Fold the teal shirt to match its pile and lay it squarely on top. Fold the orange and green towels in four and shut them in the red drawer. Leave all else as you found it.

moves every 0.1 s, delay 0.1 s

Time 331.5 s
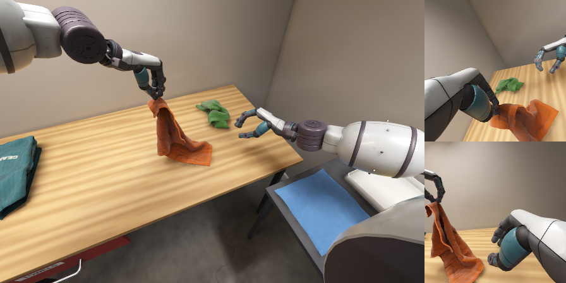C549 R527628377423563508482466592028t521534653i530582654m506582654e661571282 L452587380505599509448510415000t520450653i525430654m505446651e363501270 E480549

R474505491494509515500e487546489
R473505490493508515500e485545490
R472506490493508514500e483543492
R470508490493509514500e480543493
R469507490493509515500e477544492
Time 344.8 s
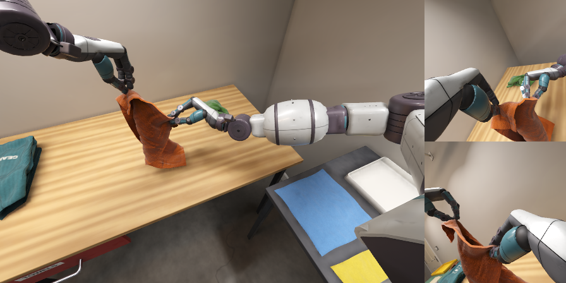C549 R463609373407527477469469590000t521547654i531563655m506561652e624572330 L434573368505599514464515408000t520450653i525430654m505446651e353496249 E480549

R500479500506493493500 L492491494501497500500
R500481500506494493500 L492492494501497500500
R500480500505495492500 L493492494502497500500e497496488
R500480499505496492500 L493492494501496499500
R499479498505498491500 L493491494501497500500
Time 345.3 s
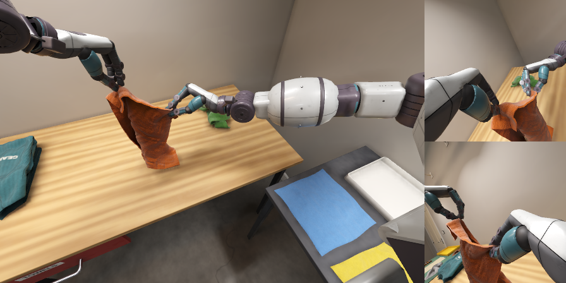C549 R463599373414542470455465582000t521547654i531563655m506561652e625560332 L430569365505598517470518406000t520450653i525430654m505446651e350495242 E480549

R499481496504499490500 L493493493501497500500
R500480496504500490500e506517493 L494493493501497500500
R500478498505501490500e504515494 L494491494502497500500
R500481498505501490500e501504499 L495492494501497500500
R499476498505501490500 L495490494501497500500
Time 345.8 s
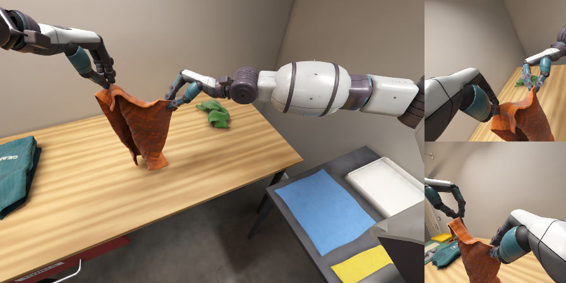C549 R464590372424559474448467579000t521547654i531563655m506561652e627561330 L426564362505598520475520405000t520450653i525430654m505446651e348495236 E480549

R500481497504501489500 L494494494501497499500
R499479497504501490500 L494492494502497499500
R499479497504500490500 L495492494502497500500
R499481497504500490500 L496493494501497500500
R499481498505501490500 L496493495501497500500
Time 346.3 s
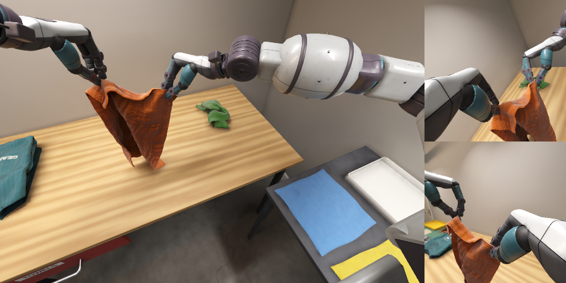C549 R464579371436574480444472577000t521547654i531563655m506561652e626554333 L424560359504597523481523405000t520450653i525430654m505446651e346496231 E480549

R499481498505501490500 L496493495501497500500e496504492
R498482497505502490500 L496494495501497500500e494509493
R498483497505503491500 L496495495501497500500e494510494
R498484497505504491500 L496495496501497500500e497505495
R499484497506504492500 L497495496501497500500
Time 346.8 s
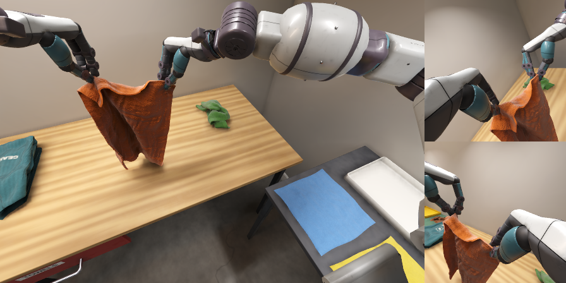C549 R464571371449585490442474577000t521547654i531563655m505561652e621547337 L421557356503597525486525404000t520450653i525430654m505446651e344499227 E480549

R500484497507504492500e488484508 L498495496501497500500
R499482497507505492500 L498493496501497500500
R498484496506505492500 L498495495501497500500
R498486497506505492500 L497496496501497500500
R498485497506505492500 L497495497501497500500
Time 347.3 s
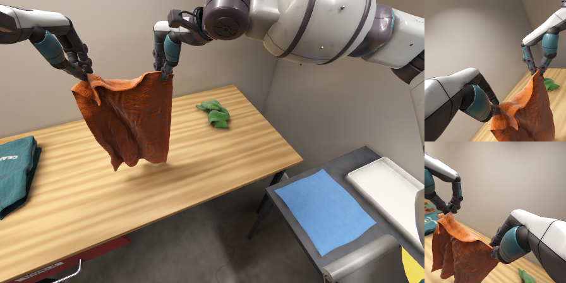C549 R464562369462592504445473579000t521547654i531563655m505561653e615539341 L420554354502596527492527404000t519450653i525430654m505446651e343499224 E480549

R498486497506505492500 L498495497501498500500
R498486497506505492500 L499496496501498500500
R498487497506505492500 L498497496501497500500
R497486497507505492500 L498497497501497500500
R498488498506504492500e482480506 L499497497501497500500
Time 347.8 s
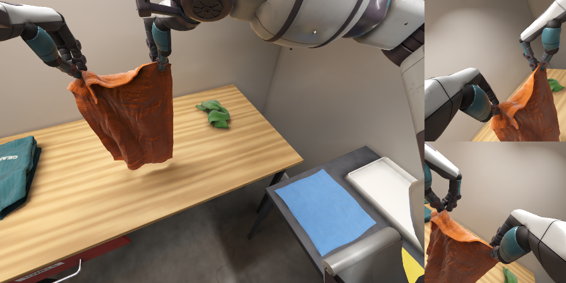C549 R464555368476595518449472581000t521547654i531563655m505561653e606531345 L419552352501596528496528404000t519450653i525430654m505446651e343499222 E480549

R498490498505504494500 L499497498501498500500
R499493499504503496500 L500498499
L501499499500499500500
R500499500
R500500500500500499500
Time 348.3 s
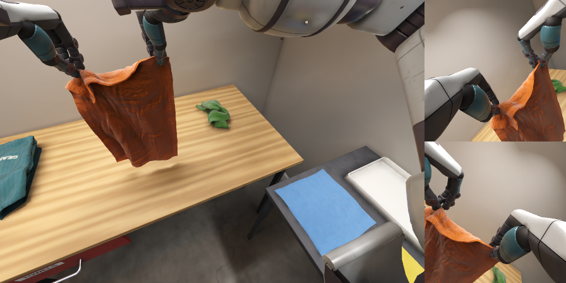C549 R464551368484595526450470581000t521547654i531563655m505561653e600524348 L419551351500596530499530404000t519450653i525430654m505446651e343499221 E480549

L500500500
hold
hold
hold
hold
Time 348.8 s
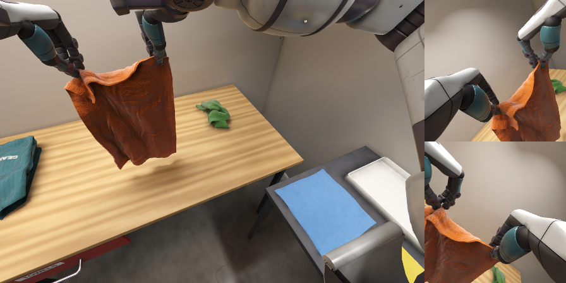C549 R463551368485595526450470581000t521547654i531563655m505561653e599524348 L418551351500596530499530404000t519450653i525430654m505446651e343499221 E480549

hold
hold
hold
hold
hold
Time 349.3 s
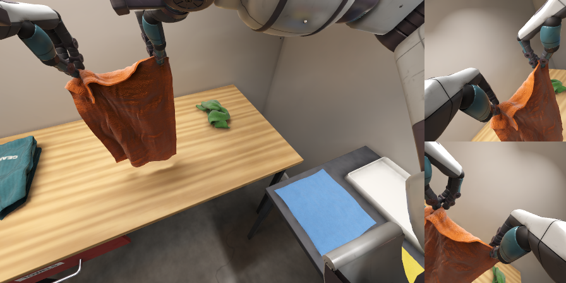C549 R463551368485595526450470581000t521547654i531563655m505561653e599524348 L418551351500596529499529404000t519450653i525430654m505446651e343499221 E480549

hold
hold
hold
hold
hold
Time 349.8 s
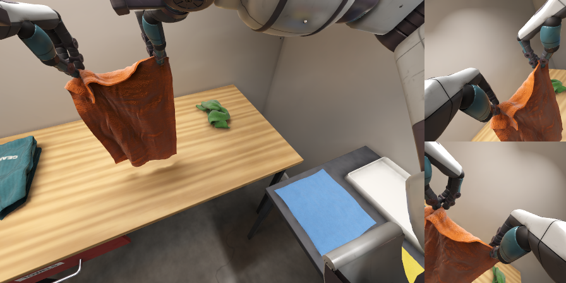C549 R463551368485595526450470581000t521547654i531563655m505561653e599524348 L418551351500596529499529404000t519450653i525430654m505446651e343499221 E480549

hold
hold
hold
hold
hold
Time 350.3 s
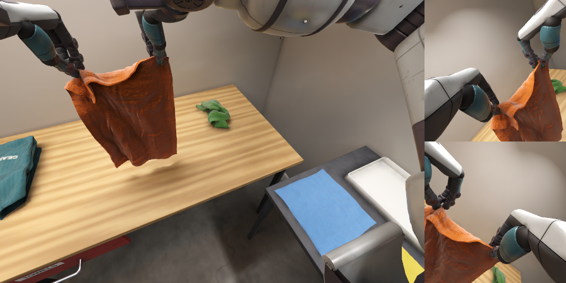C549 R463551368485595526450470581000t521547654i531563655m505561653e599524348 L418551351500596529499529404000t519450653i525430654m505446651e343499221 E480549

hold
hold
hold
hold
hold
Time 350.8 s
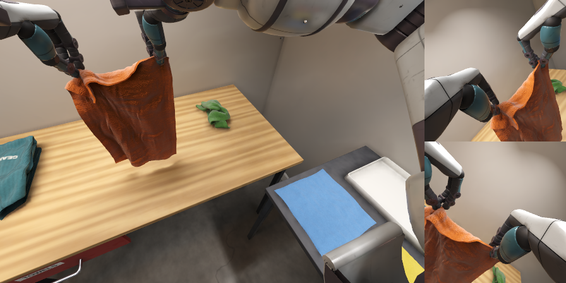C549 R463551368485595526450470581000t521547654i531563655m505561653e599524348 L418551351500596529499529404000t519450653i525430654m505446651e343499221 E480549

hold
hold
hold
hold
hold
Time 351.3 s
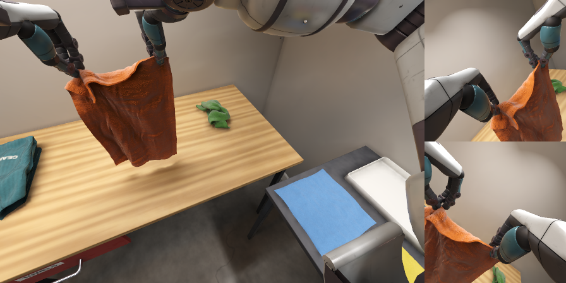C549 R463551368485595526450470581000t521547654i531563655m505561653e599524348 L418551351500596529499529404000t519450653i525430654m505446651e343499221 E480549

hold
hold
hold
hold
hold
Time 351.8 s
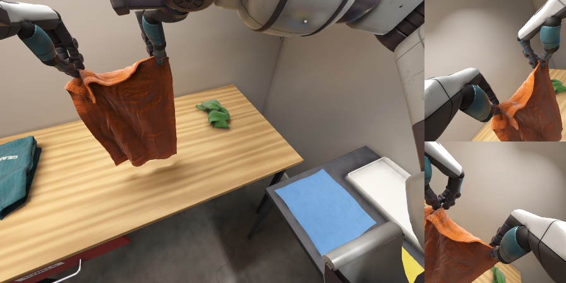C549 R463551368485595526450470581000t521547654i531563655m505561653e599524348 L418551351500596529499529404000t519450653i525430654m505446651e343499221 E480549

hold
R498500495498501500500 L496503495499499500500
R495500489497502499500 L493508489497498499500
R491499481496502498500 L489512482495498499500
R490499476495503497500 L486515477494497500500e495507483
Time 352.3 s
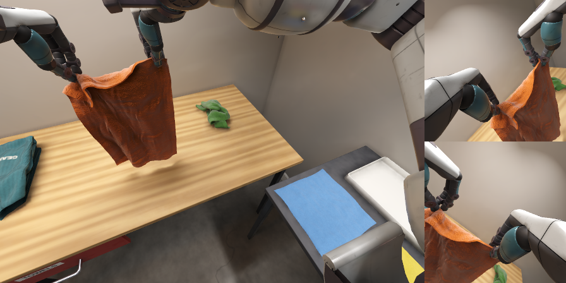C549 R462551365486596523451473583000t521547654i531563655m505561653e597523348 L417553348500596527501527404000t519450653i525430654m505446651e342500219 E480549

R491500475494503496500 L487517475494496500500e496506483
R494501475494504496500 L492517475494497500500e494514486
R498502476494504497500 L497518476493497500500e492518489
R501502477494503497500 L500518477493497500500
R505503476494502497500 L504517476493497499500
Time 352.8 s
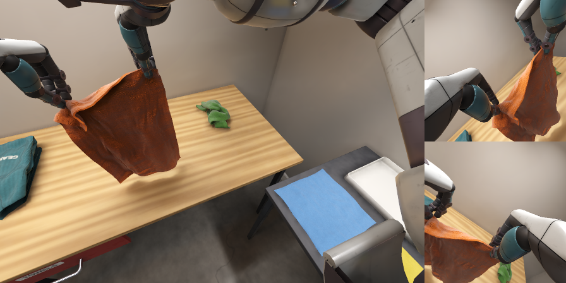C549 R459552352492599514456484588000t521547654i531563655m505561653e587519352 L412562335499599516507516402000t519450653i525430654m505446651e339507212 E480549

R508508475493502496500e495496501 L508518475492498499500
R508514475493501496500e497498501 L509517476492499500500
R507519479494500497500 L508517480493500500500
R503523492495500498500 L503520492495500500500
R498523506496500498500 L499523505496500499500
